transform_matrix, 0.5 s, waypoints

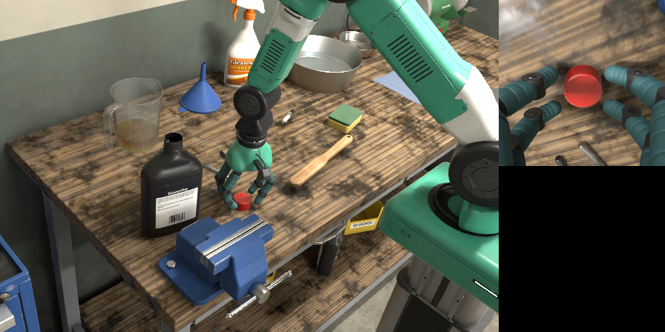R 199 -399 28, 0 0 -100, 94 -35 0, 40, tips 18 -28 147, 18 28 146, -18 29 147, -18 -29 146. Camera 879 199 804, -60 -52 -61, -72 69 12
matrix: 0.350 0.937 -0.001 0.199 0.937 -0.350 0.000 -0.399 -0.001 -0.001 -1.000 0.028; gripper: 0.040; thumb: 0.018 -0.028 0.147; index: 0.018 0.028 0.146; middle: -0.018 0.029 0.147; ring: -0.018 -0.029 0.146

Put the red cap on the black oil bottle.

matrix: 0.350 0.937 -0.001 0.199 0.937 -0.350 -0.002 -0.399 -0.002 0.000 -1.000 0.018; gripper: 0.023; thumb: 0.018 -0.018 0.147; index: 0.018 0.019 0.146; middle: -0.018 0.020 0.147; ring: -0.018 -0.019 0.146
